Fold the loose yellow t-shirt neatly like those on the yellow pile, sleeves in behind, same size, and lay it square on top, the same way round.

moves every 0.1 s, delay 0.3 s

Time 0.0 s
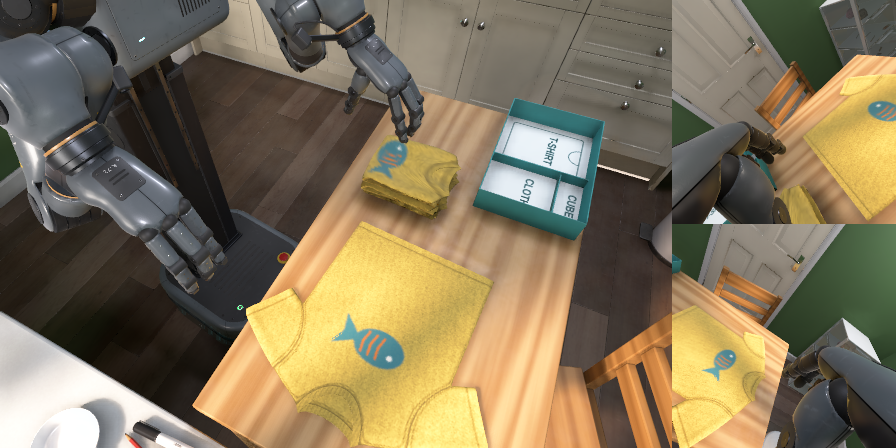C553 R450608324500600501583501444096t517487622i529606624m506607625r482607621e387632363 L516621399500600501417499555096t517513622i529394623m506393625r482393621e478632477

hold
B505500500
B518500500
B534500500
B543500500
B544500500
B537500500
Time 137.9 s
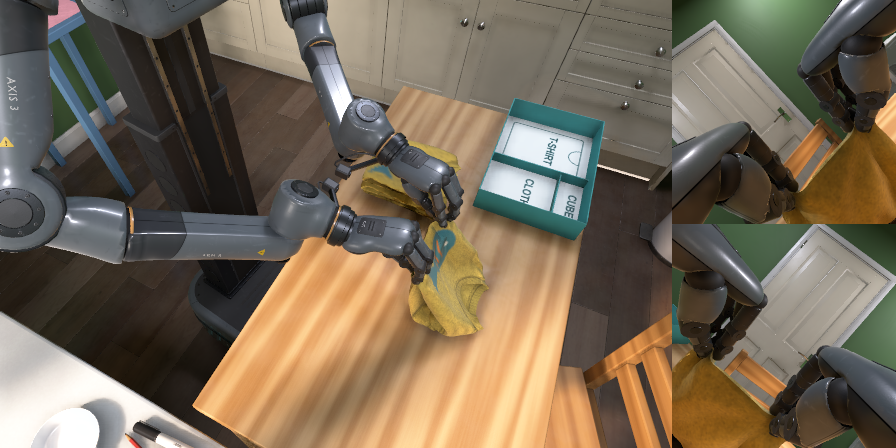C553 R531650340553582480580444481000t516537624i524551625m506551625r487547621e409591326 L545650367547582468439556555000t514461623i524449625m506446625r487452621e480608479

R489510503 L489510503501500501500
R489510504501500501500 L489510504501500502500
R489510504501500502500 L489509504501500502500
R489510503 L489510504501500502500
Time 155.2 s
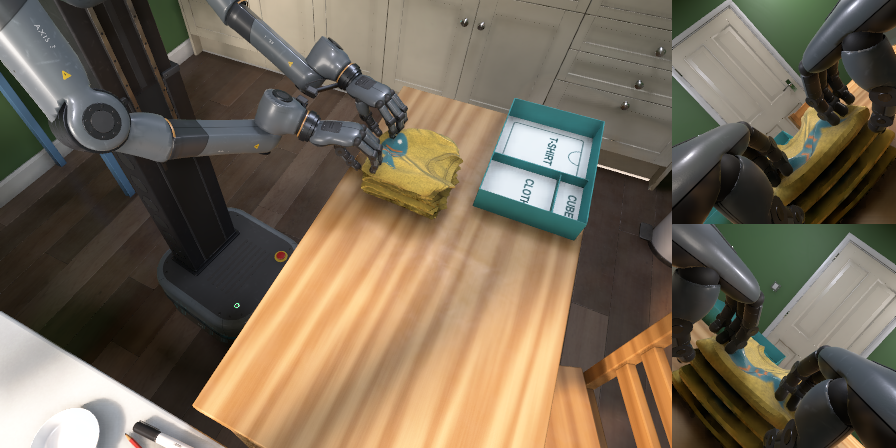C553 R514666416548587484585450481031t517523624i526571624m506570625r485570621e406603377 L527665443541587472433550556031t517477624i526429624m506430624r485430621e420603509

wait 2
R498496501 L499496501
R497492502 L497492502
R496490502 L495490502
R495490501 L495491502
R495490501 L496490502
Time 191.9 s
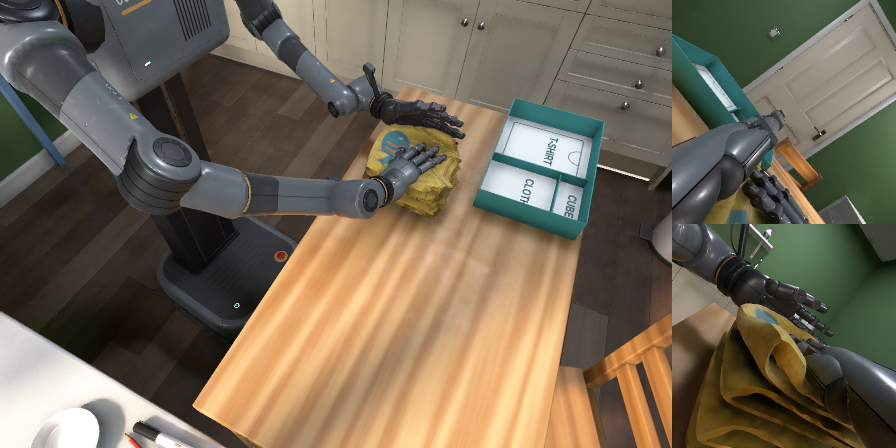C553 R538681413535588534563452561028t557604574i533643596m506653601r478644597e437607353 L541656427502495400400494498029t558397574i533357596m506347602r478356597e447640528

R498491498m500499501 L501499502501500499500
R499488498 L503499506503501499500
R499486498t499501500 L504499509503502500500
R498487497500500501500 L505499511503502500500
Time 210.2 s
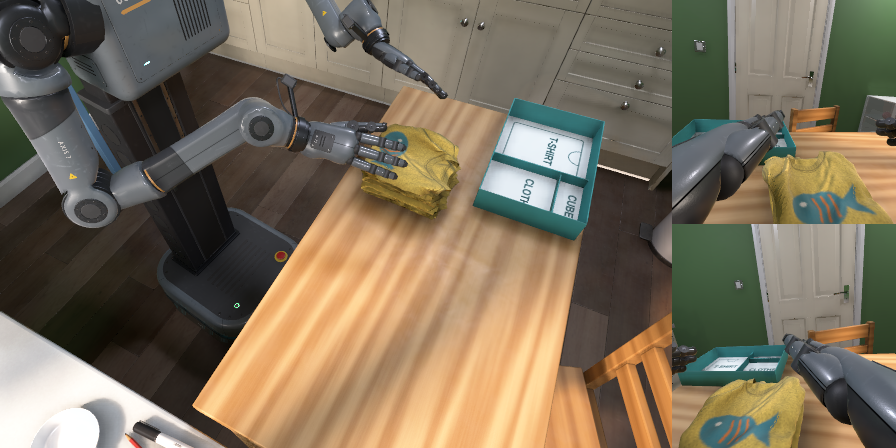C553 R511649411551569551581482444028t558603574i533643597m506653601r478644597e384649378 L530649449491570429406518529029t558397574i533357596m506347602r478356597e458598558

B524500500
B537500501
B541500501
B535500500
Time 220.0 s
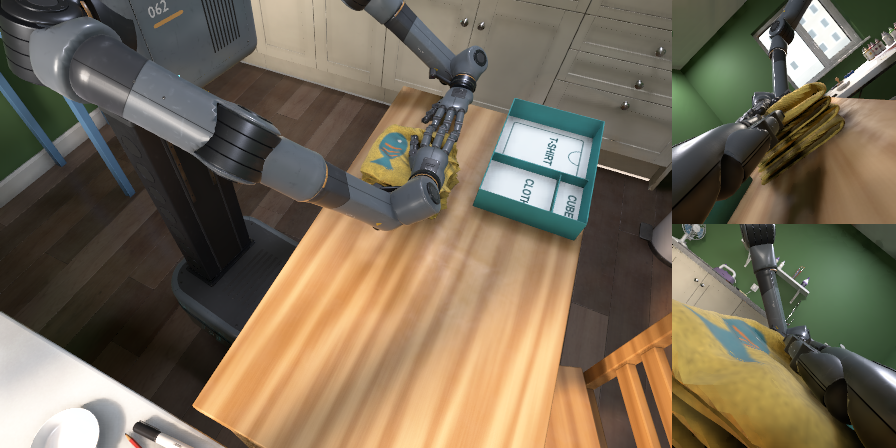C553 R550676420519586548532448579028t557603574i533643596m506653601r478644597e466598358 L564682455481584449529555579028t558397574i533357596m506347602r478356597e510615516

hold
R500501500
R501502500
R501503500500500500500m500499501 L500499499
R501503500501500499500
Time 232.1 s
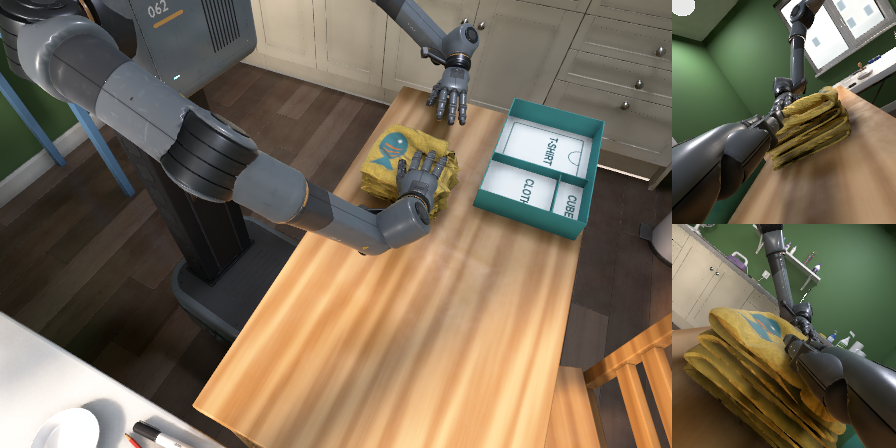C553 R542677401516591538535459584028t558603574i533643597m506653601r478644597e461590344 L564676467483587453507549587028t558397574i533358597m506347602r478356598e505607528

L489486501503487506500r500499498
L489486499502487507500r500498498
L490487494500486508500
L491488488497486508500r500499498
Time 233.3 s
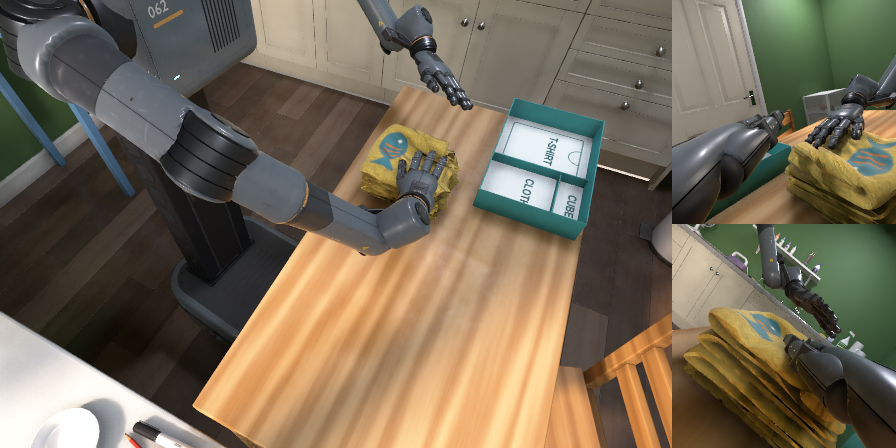C553 R542677401516591538535459584028t558603574i533643597m506653601r478644597e461590344 L550660456484579441437538568028t558397574i533358597m506347602r478357599e485587546

L490488485497486509500r500499498
L490489486497486509500r500498498
L490489486496485509500
L491489486496486509500r500499498
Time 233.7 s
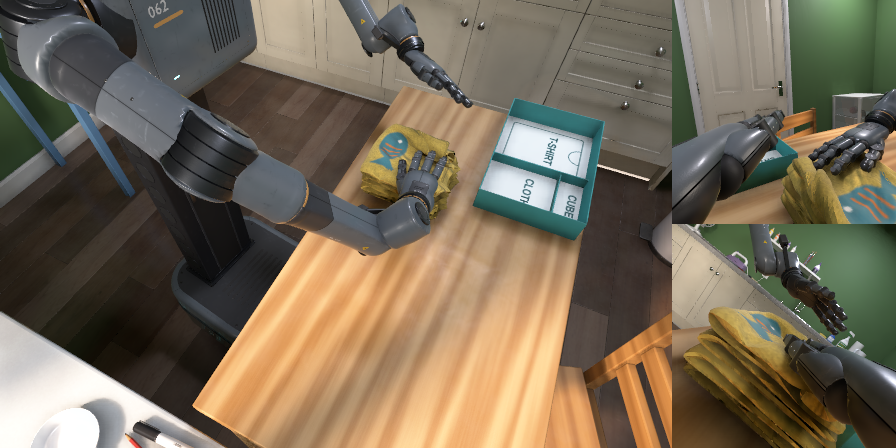C553 R542677401516591538535459584028t558603574i533643597m506653601r478644597e461590344 L546655450487573433419530549028t558397574i533358597m506347602r478356598e476590549

L494493491498492505500r500498498
hold
Lr500499498
L501500500500500500500r500498498
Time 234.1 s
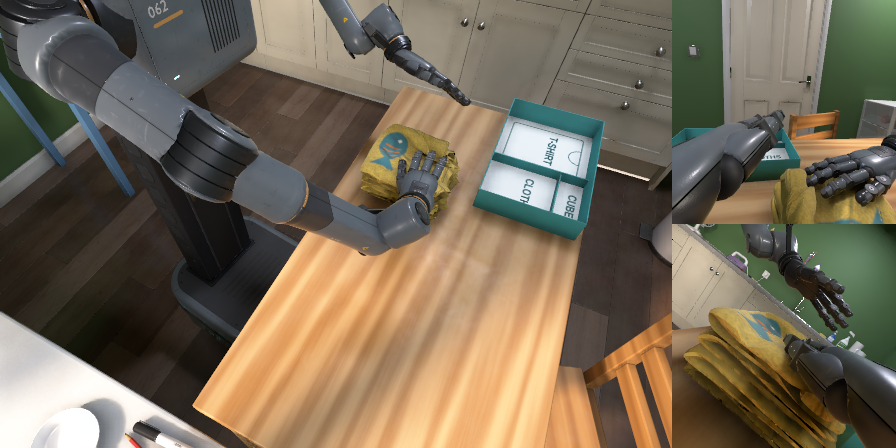C553 R542677401516591538535459584028t558603574i533643597m506653601r478644597e461590344 L542650443492568427407521530028t558397574i533358597m506347602r478357599e467597549

L500500500
Lr500499498
R500499500 Lr500498498
R499494499
R499488498 Lr500498497
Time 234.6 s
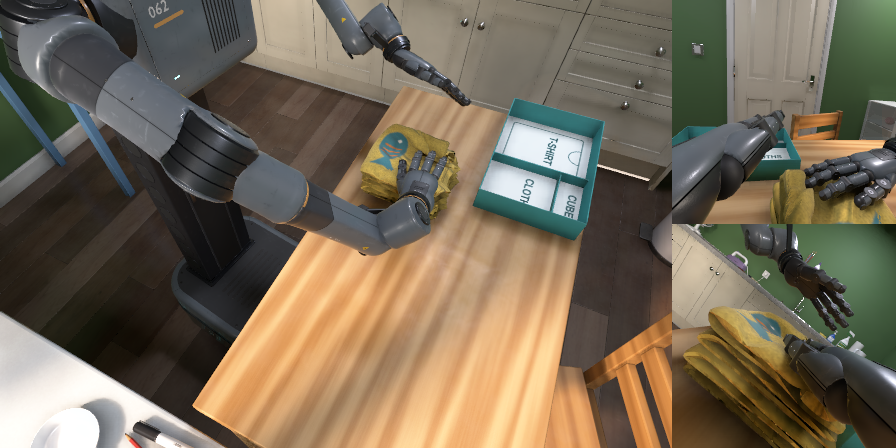C553 R542677401516591538535459584028t558603574i533643597m506653601r478644597e461590344 L542650443492568427407520529028t558397574i533358597m506347602r478356598e466598549

R499484497e500484495 Lr500498498
R498484497
R498485497 Lr500499498
R497486498500501501500 Lr500498498
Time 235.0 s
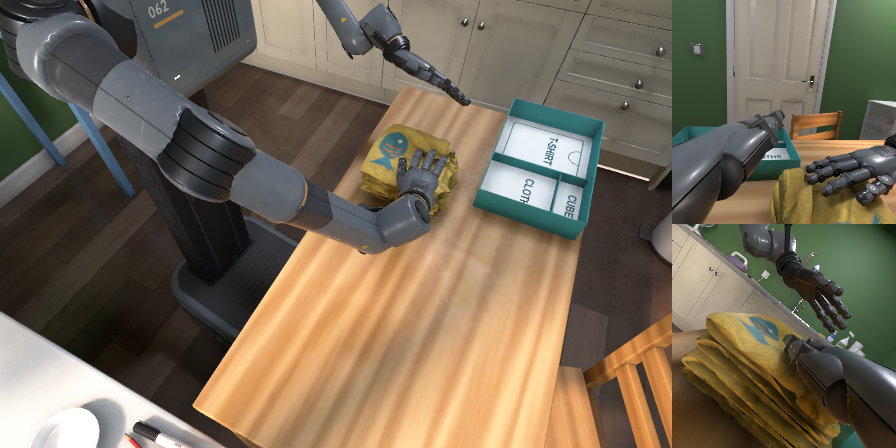C553 R541674401516591538535459584028t558603574i533643597m506653601r478644597e461588343 L542650443492568427407520529028t558397574i533358597m506347602r478356598e466598549

R494487498502507503500
R488490499504513505500 Lr500499498
R485491500505515506500 Lr500498498
R485490500505516505500
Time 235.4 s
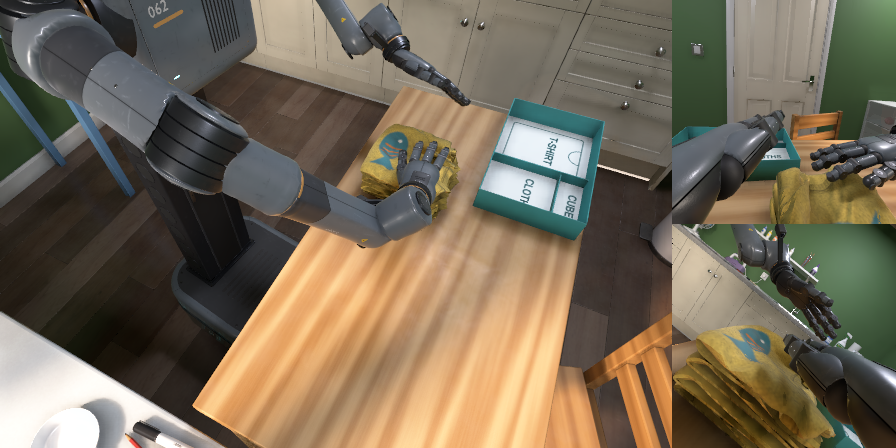C553 R541667399516591538535459584028t558603574i533643597m506653601r478644597e460582340 L542650443492568427407520529028t558397574i533358597m506347602r478357599e466598549

R486491500505516505500 Lr500499498
R486491500505516506500 Lr500498498
R486491501505516506500
R485490501506516505500 Lr500499498
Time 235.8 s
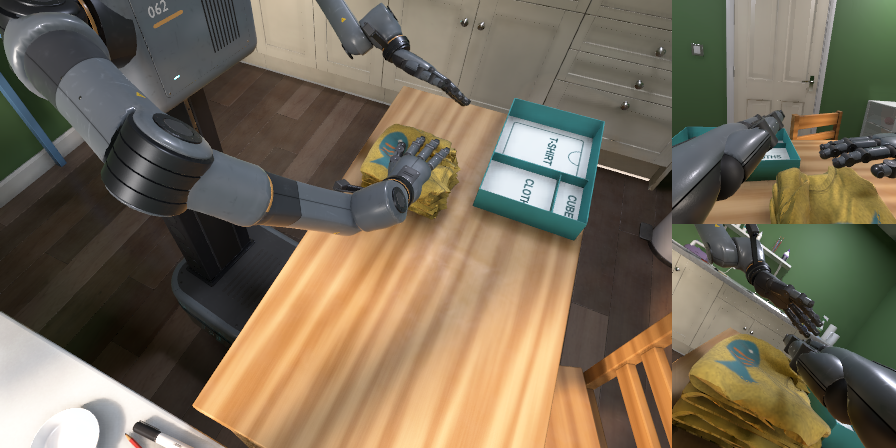C553 R535663399517590540556458571028t558603574i533643597m506653601r478644597e450581330 L542650443492568427407520529028t558397574i533358597m506347602r478356598e466598549

R485490500505516505500 Lr500498498
R486490499505516505500
R487491500505516505500 Lr500498497
R488492500505516505500 Lr500498498
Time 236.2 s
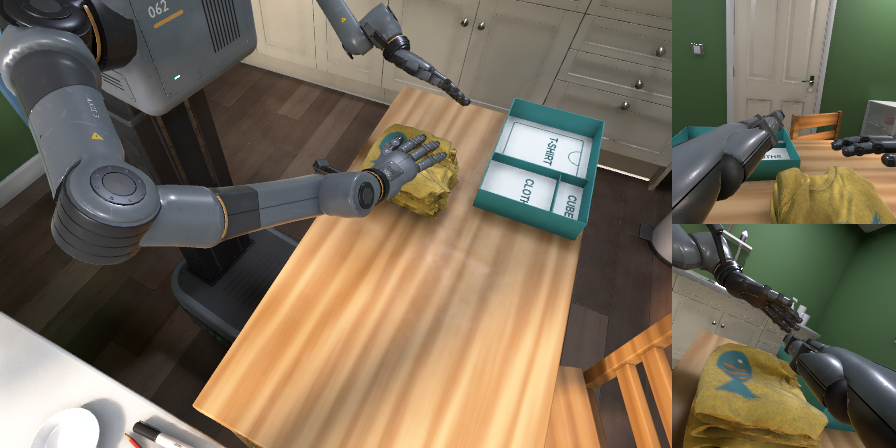C553 R529660399519588543575459551028t558603574i533642597m506653601r478644597e435591321 L542650443492568427407520529028t558397574i533358597m506347602r478356598e466598549

R493493501506516504500
R498494503508515502500 Lr500499498
R501496504508514501500 Lr500498498
R501496505508513501500
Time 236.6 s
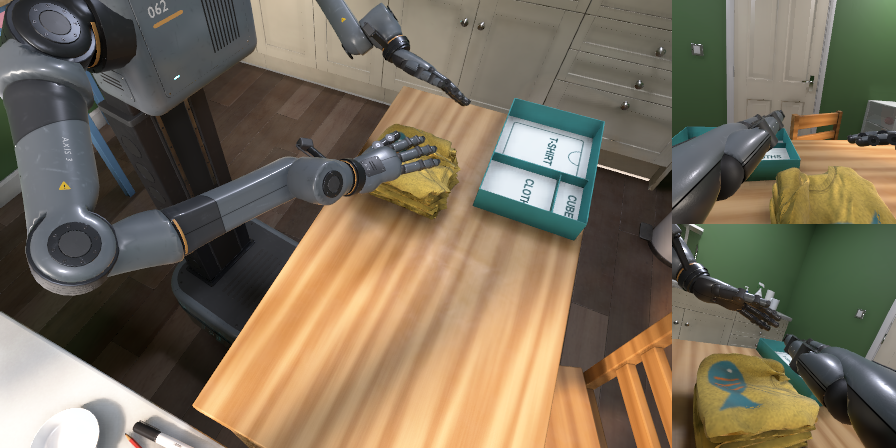C553 R523656398522587545589463528028t558603574i533642597m506653601r478644597e417610321 L542650443492568427407520529028t558397574i533358597m506347602r478357599e466598549

R501496505508514501500 Lr500499498
R501496504508514501500 Lr500498498
R500496504508514501500
R500496505508514501500 Lr500499498
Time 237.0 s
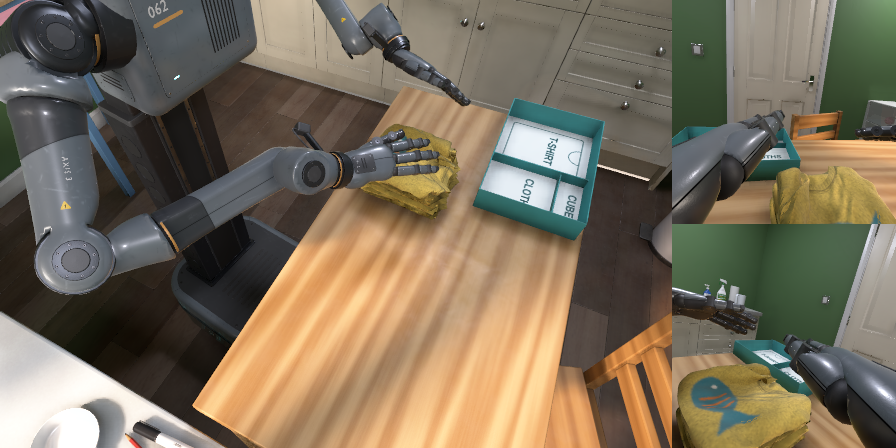C553 R522654400529582549593465503028t558603574i533642597m506653601r478644597e408625330 L542650443492568427407520529028t558397574i533358597m506347602r478356598e466598549

R501496505508514502500 Lr500498498
R501496504508514502500
R501496504508514501500 Lr500499498
R500496505508514501500 Lr500498498
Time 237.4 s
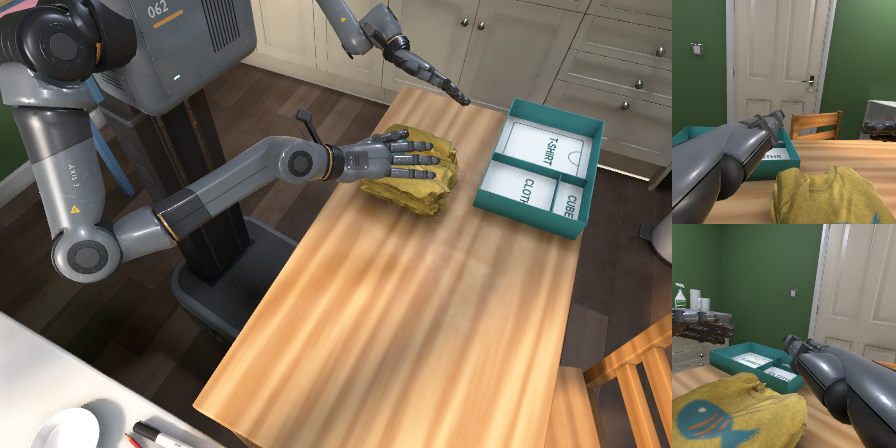C553 R522652402538577552592468479028t558603574i533642597m506653601r478644597e401638343 L542650443492568427407520529028t558397574i533358597m506347602r478356598e466598549

R500496504508514501500
R501496504507513501500 Lr500498497
R501498503505508501500 Lr500498498
R500500501502503501500
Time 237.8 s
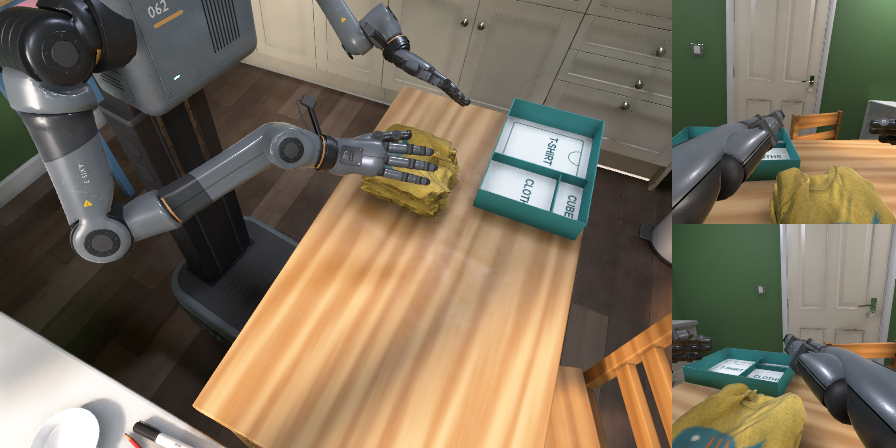C553 R523651404547571552586475456028t558603574i533642597m506653601r478644597e397646359 L542650443492568427407520529028t558397574i533358597m506347602r478357599e466598549

Lr500499498
Lr500498498
L500500500501500499500
R500501500504499498500 L501505497503501496500r500499498
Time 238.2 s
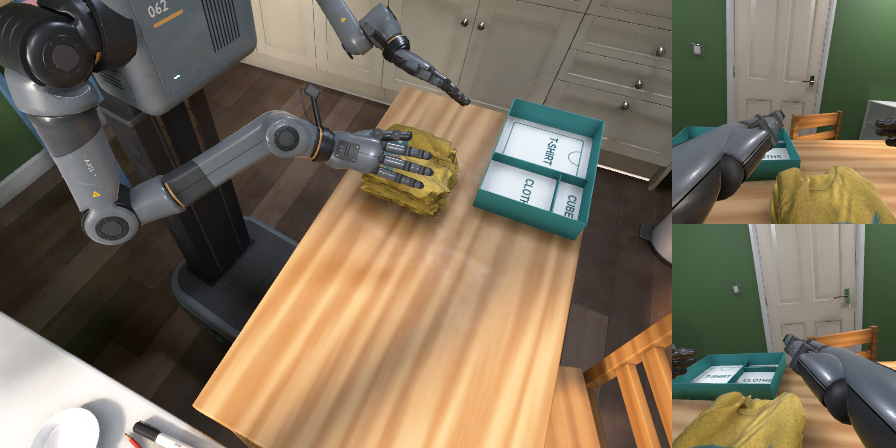C553 R523650405553568551580480444028t558603574i533642597m506653601r478644597e396649369 L542650443492568427407520529028t558397574i533358597m506347602r478356598e466598549

R500502500508499496500 L501509494506501492500r500498498
R500503499509500496500 L502511493508501490500
R500503499510500496500 L502512492508501490500r500499498
R500503501510499496500 L501512493508502490500r500498498
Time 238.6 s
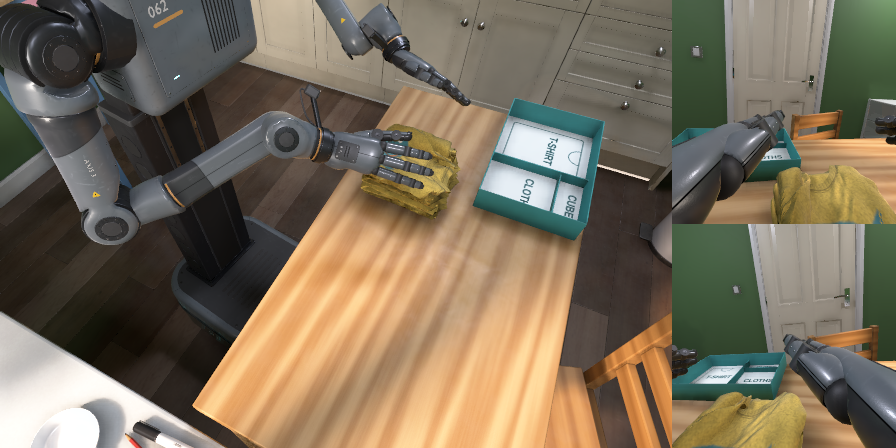C553 R523650405553566553580480444028t558603574i533642597m506653601r478644597e395649369 L542651443494570429407522530028t558397574i533358597m506347602r478356598e466599549

R500504501509499497500 L501512493508502490500
R500503500509499496500 L501512493508501490500r500499498
R500503500510499496500 L502512493508501490500r500498498
R500503500510499496500 L502512493508502490500
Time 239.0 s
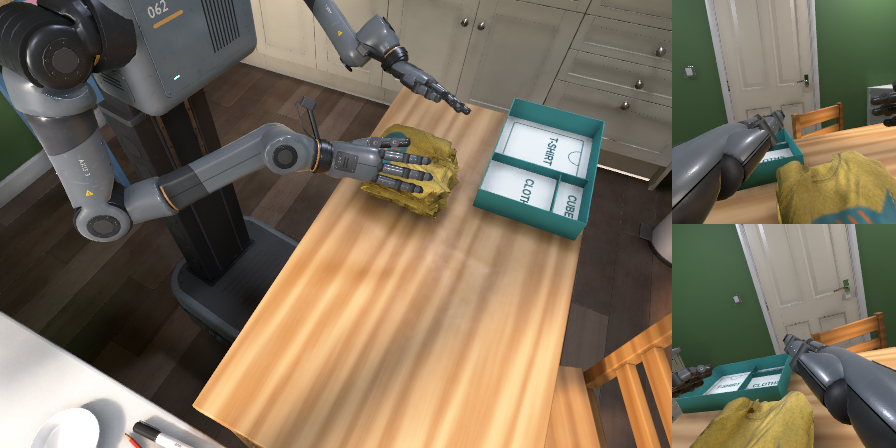C553 R523651405556555562580484442028t558603574i533642597m506653601r478644597e391650371 L543656440503578438412532536028t558397574i533358597m506347602r478357599e465608546

R501503500510499496500 L501512492508502490500r500498497
R501504500510500496500 L501512492508502490500r500498498
R500504500509500496500 L501512493507501490500e496515490
R500507501508500497500 L501513496505501492500r500499498e495513491
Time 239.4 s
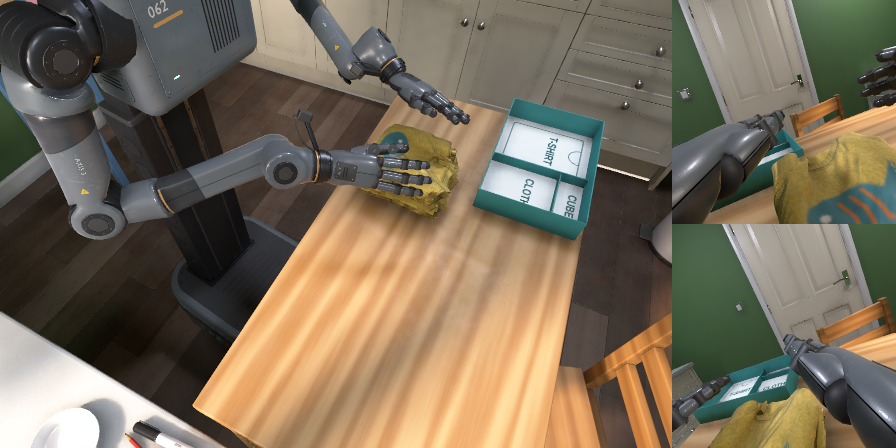C553 R523652406558542570580488441028t558603574i533642597m506653601r478644597e389650372 L544662437514584448419540542028t558397574i533358597m506347602r478356598e463616541

R500509501507500498500 L501513497504501495500r500498498e494512491
R500510501506500498500 L502513498503501496500e495511491
R501510501505500497500 L502513498503501497500r500499498e494511491
R501511501506500497500 L501513498503500497500r500498498e494511491
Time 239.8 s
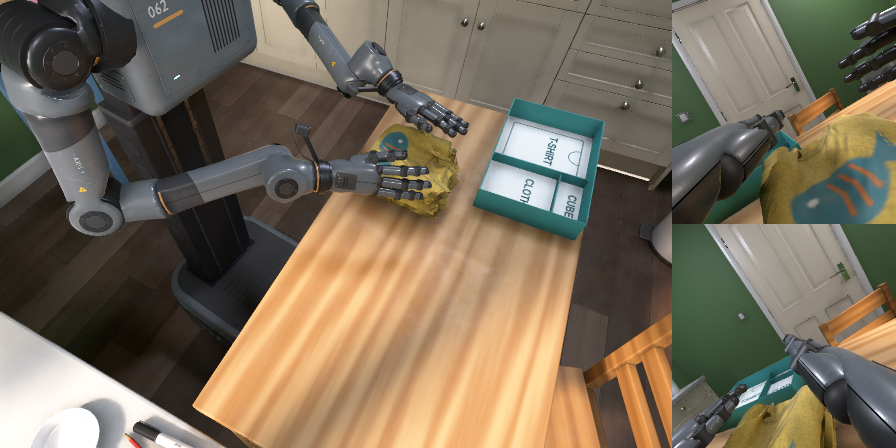C553 R524654406560529575580492440028t558603574i533642597m506653601r478644597e388650375 L545667435526586457426546548028t558397574i533358597m506347602r478356598e462623537

R500510500505500498500 L501512498502500497500
R500506500503501499500 L500507499501501498500r500499498
L500503499r500498498
R500500500500500500500
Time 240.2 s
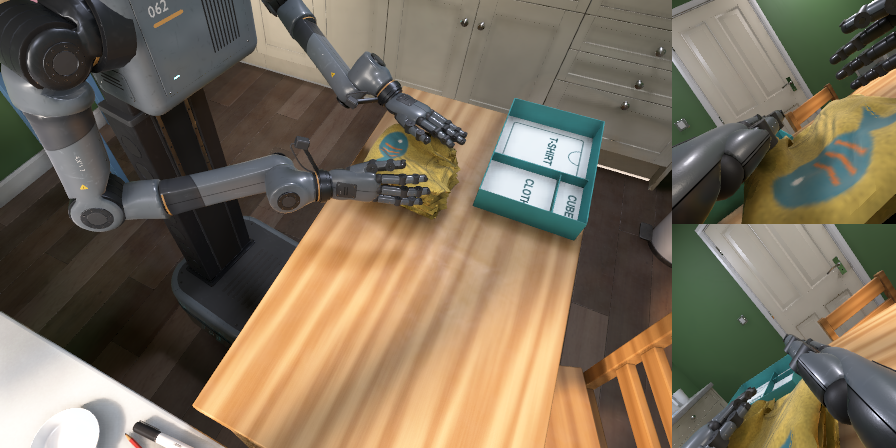C553 R524658407560520577579494439028t558603574i533642597m506653601r478644597e387650377 L546673434530587461429548552028t558397574i533358597m506347602r478357599e459628533

Lr500499498
Lr500498498
R501500501 L500502501500499500500
R502500503 L500505501r500498497
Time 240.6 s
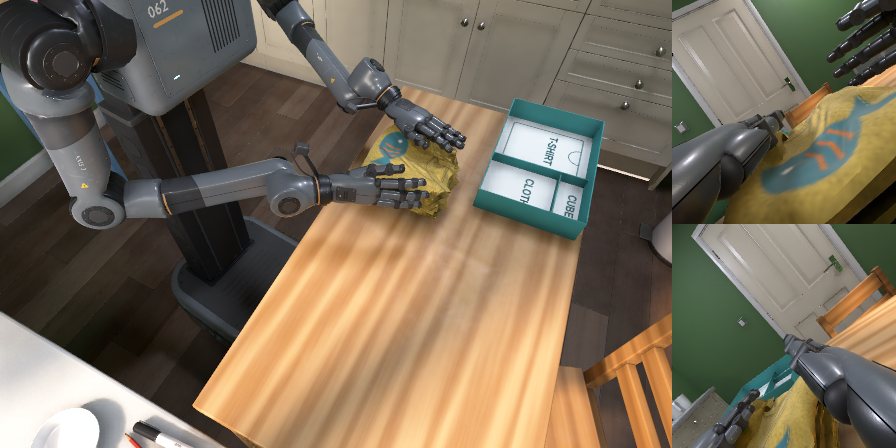C553 R524659407561517577579495439028t558603574i533642597m506653601r478644597e387650378 L547675433531587461430549553028t558397574i533358597m506347602r478356598e458629531

R502500504 L500507501500499500500r500498498
R502501504 L500507501
R501501504 L500506501500499500500r500499498
R501500504 L500506500r500498498
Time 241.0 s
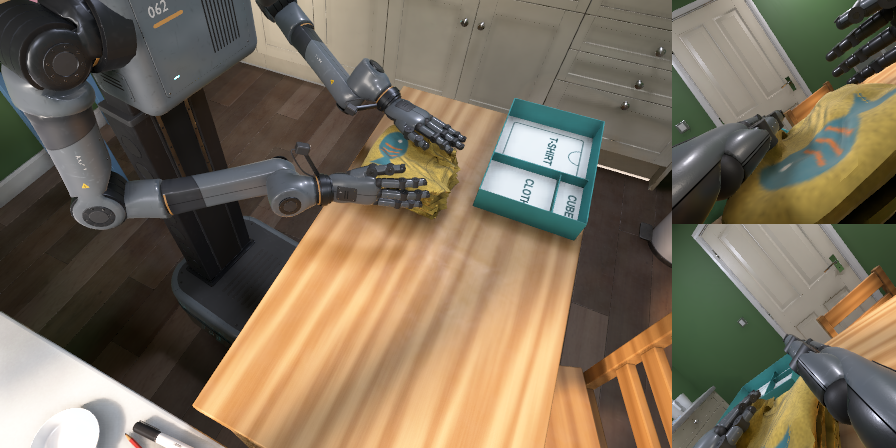C553 R524659407561517577579495439028t558603574i533642597m506653601r478644597e388650378 L547676433531587461430549552028t558397574i533358597m506347602r478356598e457630531

R502500504 L500507501500499500500
R502500504 L500506501r500499498
R503500505 L500504501r500498498
R503500506 L500502500
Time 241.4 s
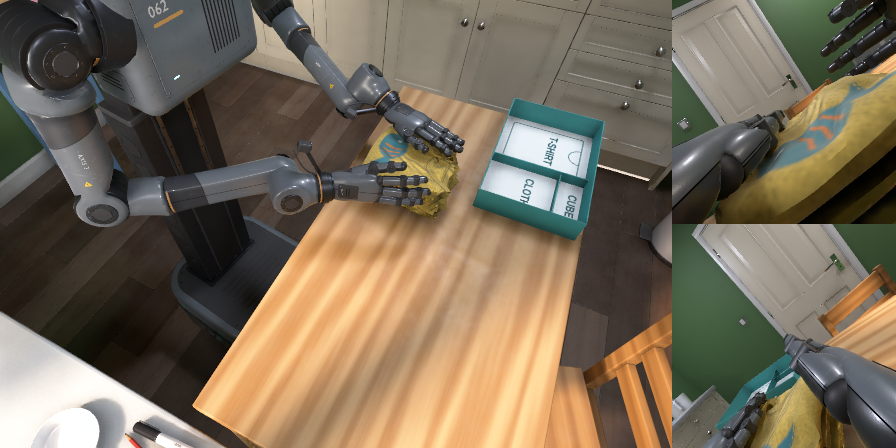C553 R525660409561517577579495439028t558603574i533642597m506653601r478644597e388651380 L547679434532587462429549551028t558397574i533358597m506347602r478357599e455632528

R503499507 Lr500499498
R503499507 L500501500r500498498
R503499506
R504499506 L501501500r500499498
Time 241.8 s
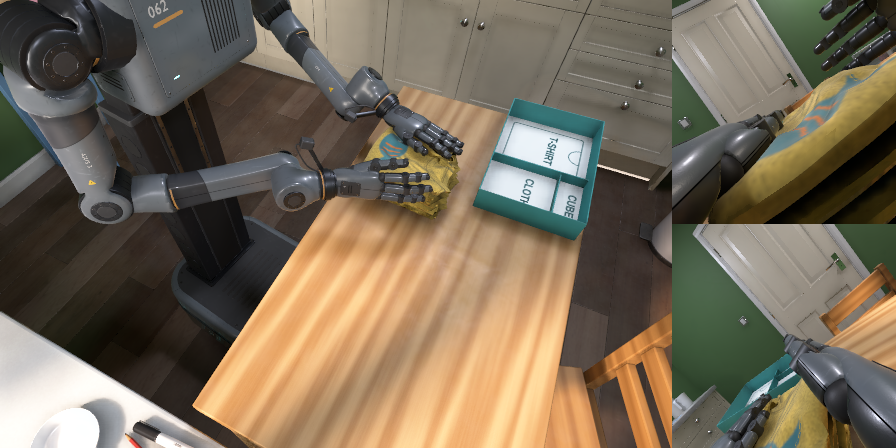C553 R526660411561517577579495439028t558603574i533642597m506653601r478644597e390651382 L547681434532587462429549551028t558397574i533358597m506347602r478356598e454633527

R504499507 L501502500r500498498
R503500507
R503500507 L500501500r500498497
R503499506 Lr500498498
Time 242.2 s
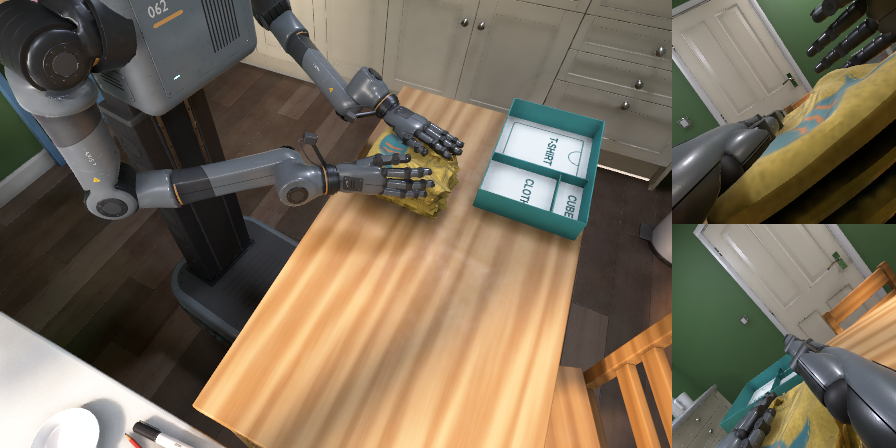C553 R528659414561517577579495439028t558603574i533642597m506653601r478644597e391651385 L547681434532587462429549551028t558397574i533358597m506347602r478356598e454633527

R502499503 L500501500
Lr500499498
Lr500498498
hold
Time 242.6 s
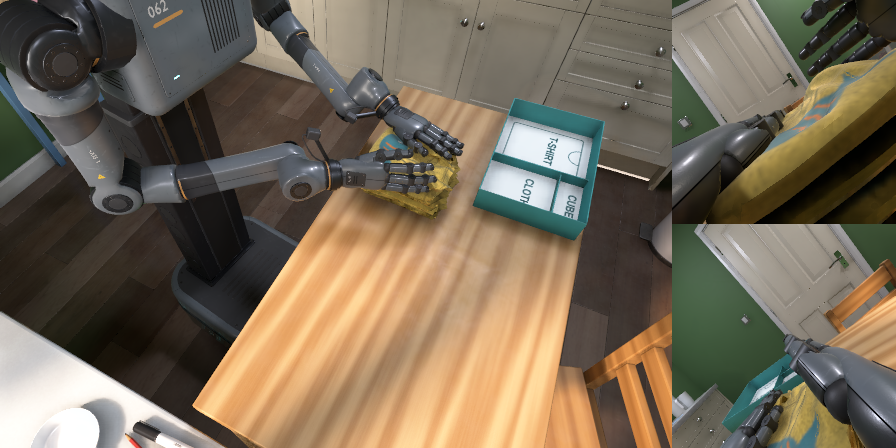C553 R529659417561517577579495439028t558603574i533642597m506653601r478644597e392651388 L547681434532587462429549551028t558397574i533358597m506347602r478357599e454633527

L500501500r500499498
R500499500 Lr500498498
R499499501 L500502500
R498499501 L500503500t499500500r500499498
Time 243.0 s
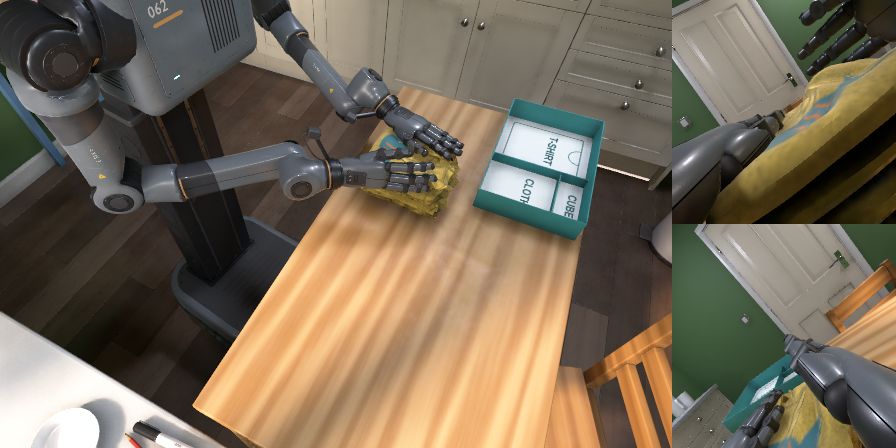C553 R529659417561517577579495439028t558603574i533642597m506653601r478644597e392651388 L547681434532587462429549551028t558397574i533358597m506347602r478356598e454633527

R498498501 L500503500r500498498
R494498500 Lt498500500i500499500m500500499
R489499499 Lt498499500m500500499r500499498
R486500499 Lt496499500r500498498
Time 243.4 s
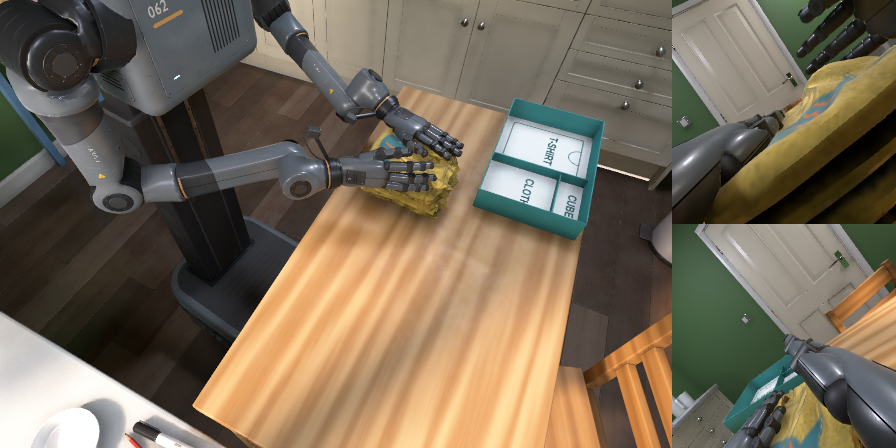C553 R529659418561517577579495439028t558603574i533642597m506653601r478644597e392651388 L547682434532587462429549551028t557397574i533358597m506347602r478356598e454634526

R486500499 Lt496499500m500500499
R487499499 Lt498499500i500500499m500500498r500498497
R487499500 Lt498499500i500501500m500499497r500498498
R487499500 Lm500496492
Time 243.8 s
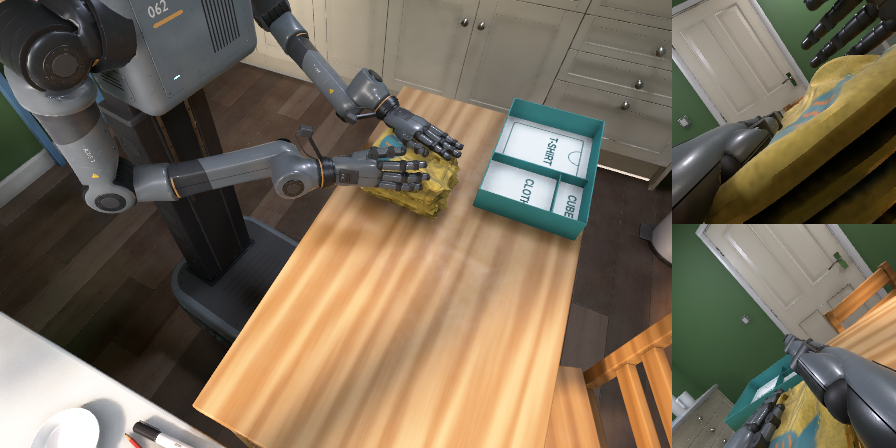C553 R524658417561517577579495439028t558603574i533642597m506653601r478644597e388651388 L547682434532587462429549551027t555396574i533357596m506349604r478357599e454634526

R487499499 L500500500t500500501m500499495r500499498
R490497496499500500500 L501495501m500496491r500498498
R494494493497500501500 L501489501t498500500m500499499
R496493492497500502500 L501485500t500501500m500500502r500499498
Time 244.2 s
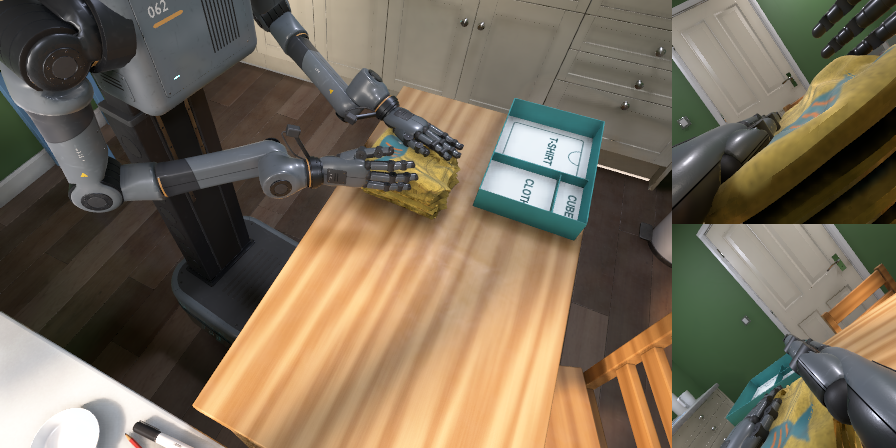C553 R519658417561517577579495439028t558603574i533642597m506653601r478644597e382650388 L547682434532587462429549551026t552395574i533358596m506349604r478356598e454634526

R496492492497500502500 L501484500t502501500r500498498
R496493491497499503500e498499483 L500484500t505501500m500502503
R497493492496499503500e499499482 L500484501t503500500m500500501r500499498
R500493493493500503500e503500487 L499482503496499505500t503500500m500499500r500498498
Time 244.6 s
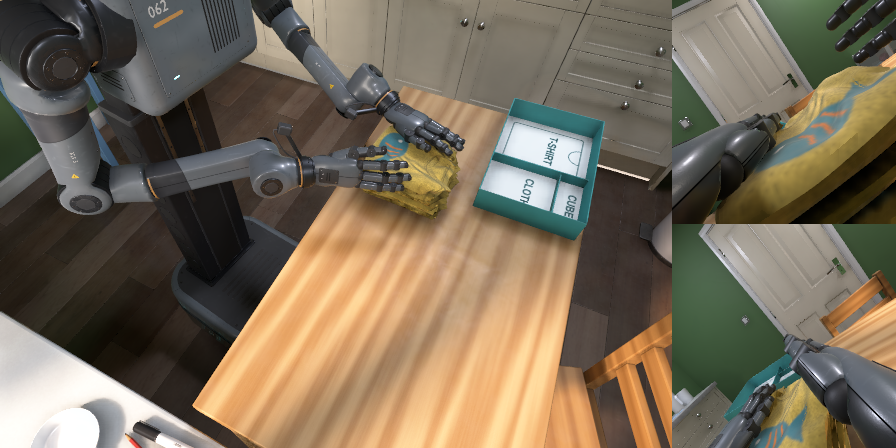C553 R515655415561521577579494439028t558603574i533642597m506653601r478644597e378649385 L547678434532587462429549551027t552395574i533358596m506347599r478356598e455631529

R504493495491501504500e507501490 L498481507493498510500
R506494497490501505500e510501491 L497480509491498512500r500499498
R506494497489500505500e512501491 L497480508491499512500r500498498
R506494496489500505500e513501490 L497480507491499513500
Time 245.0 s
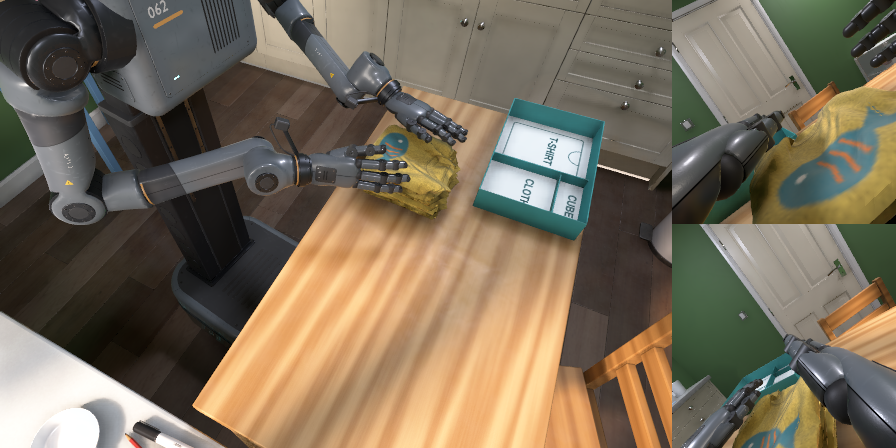C553 R514653411559529575580493440028t558603574i533642597m506653601r478644597e378649379 L547671435530587460427548549027t557396574i533358596m506347602r478357599e459627534

R506494495489500504500 L496481507491498513500r500498497
R506493496489501504500 L496481508491498512500r500498498
R506494497490501505500 L496481508491499512500
R506494497490500505500 L496481508491499512500r500499498
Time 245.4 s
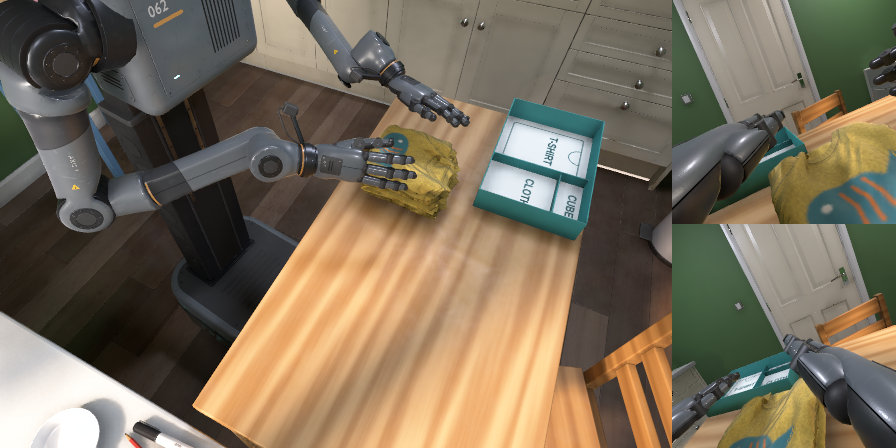C553 R517651409557545569580490441028t558603574i533642597m506653601r478644597e383649375 L545662438515585449418539541028t558397574i533358596m506347602r478356598e463615542

R507494496489500505500 L496481507491498512500r500498498
R506494496489500505500 L496481507491498513500
R505494497490501504500 L497483507492499512500r500499498
R503496498494501503500 L498489504495500507500r500498498
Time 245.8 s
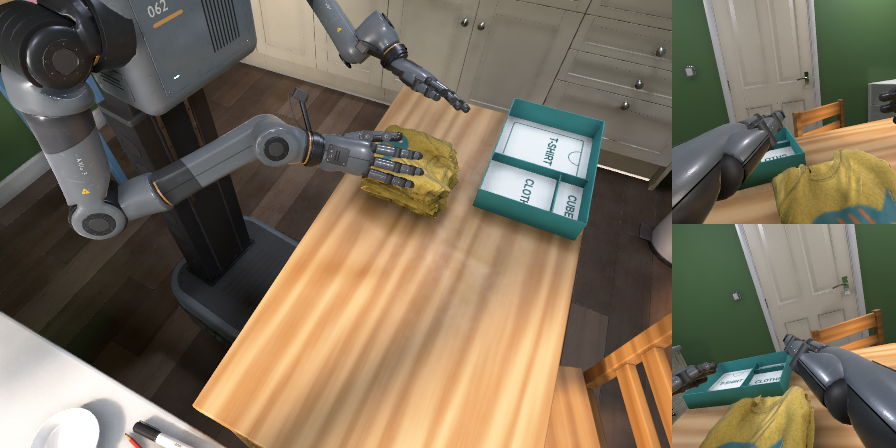C553 R520648407554559560580486442028t558603574i533642597m506653601r478644597e390650371 L542654442501578438410528534028t558397574i533358596m506347602r478356598e465603547

R502499500498500501500
Lr500499498
Lr500498498
B499500500
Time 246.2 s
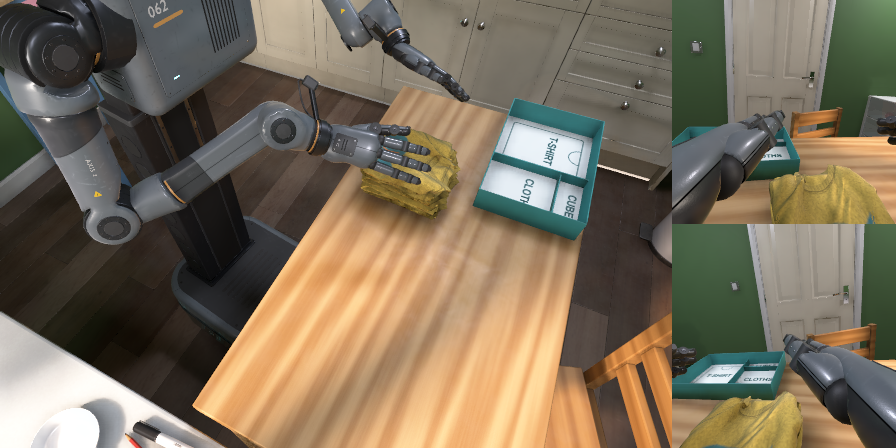C553 R522647405551569551581483443028t558603574i533642597m506653601r478644597e397649369 L541647444490570429406517530028t558397574i533358596m506347602r478357599e467592550

Lr500499498 B492500500
R499499500 Lr500498498 B478500500
B463500500
R495497503 Lr500498497 B452500500
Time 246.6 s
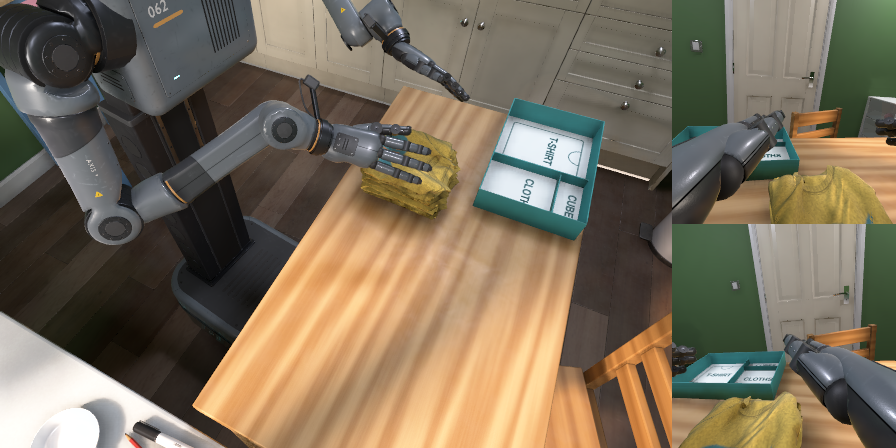C553 R522647406551570551581483443028t558603574i533642597m506653601r478644597e397649369 L541647444490570429406517530028t558397574i533358596m506347602r478356598e467592550

Lr500498498 B445500500
B445500500
Lr500499498 B449500500
Lr500498498 B459500500
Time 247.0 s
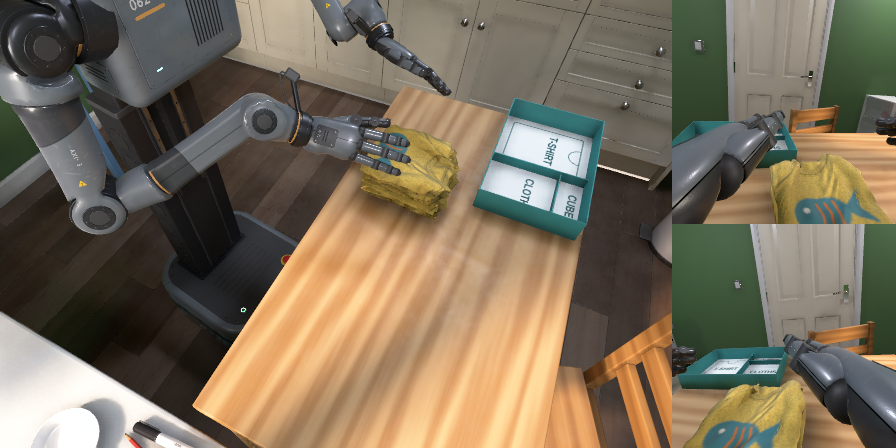C553 R510647413550569551581483443028t558603574i533642597m506653601r478644597e385649377 L529647451490570429406517530028t558397574i533358596m506347602r478356598e455592558

B472500500
Lr500499498 B487500499
Lr500498498
hold
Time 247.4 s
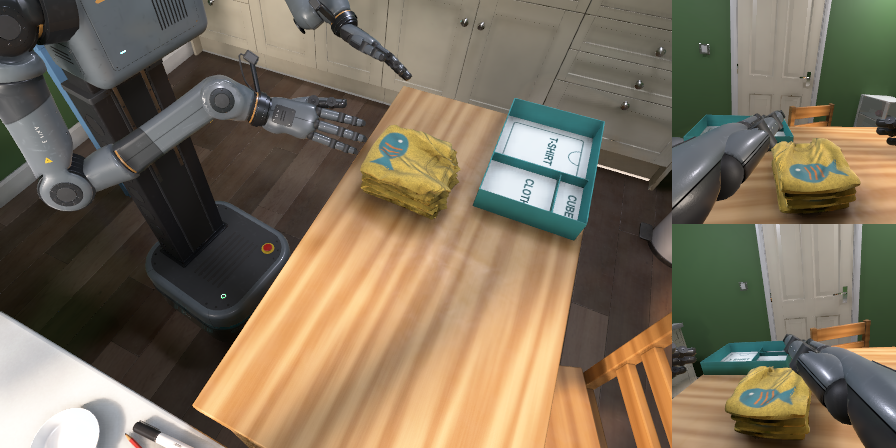C553 R491646426551569551581482443028t558603574i533642597m506653601r478644597e367649389 L510646464490570429406517530028t558397574i533358596m506347602r478357599e437592570

Lr500499498
Lr500498498
hold
Lr500499498
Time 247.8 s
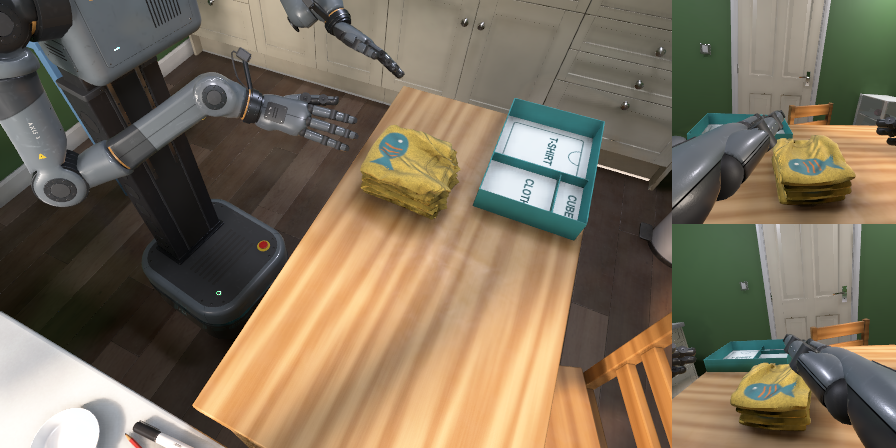C553 R489647427551569551581483443028t558603574i533642597m506653601r478644597e364649391 L508647465490570429406517530028t558397574i533358596m506347602r478356598e434592572

Lr500498498
hold
Lr500498497
Lr500498498
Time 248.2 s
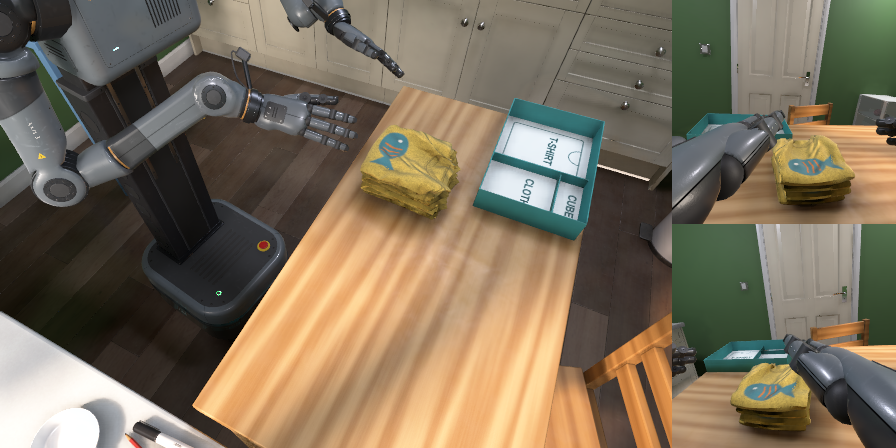C553 R489646427551569551580483443028t558603574i533642597m506653601r478644597e364649391 L508647466490570429406517530028t558397574i533358596m506347602r478356598e434592572

Lt509506503i500503505m500502502
Lt522530518i498512513m500511509r500503503
Lt516560536i497527522m500527518r501512511
Lt485584545i497529521m500530517r503525518
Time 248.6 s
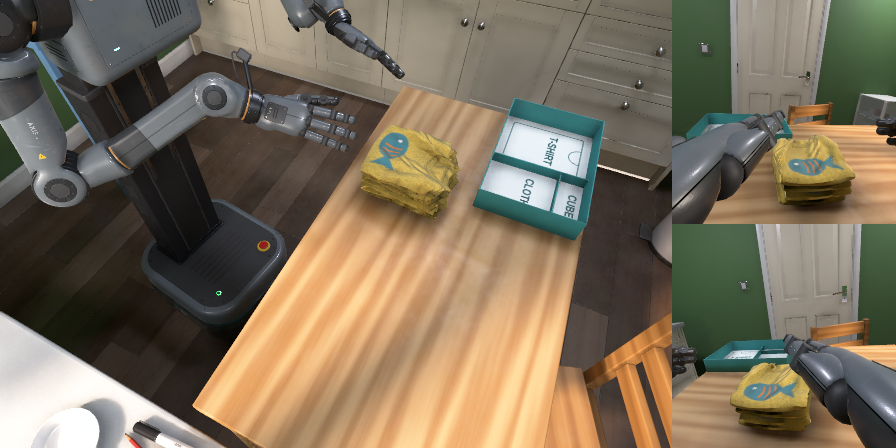C553 R489646427551569551581483443028t558603574i533642597m506653601r478644597e364649391 L508647466490570429406517530028t558397574i533358596m506347602r478357599e434592572

Lt443585533m500527512r503529516
Lt447558516i499513507m500519507r502523510
Lt462533500m500514503r501512504
Lt485515496m500508501
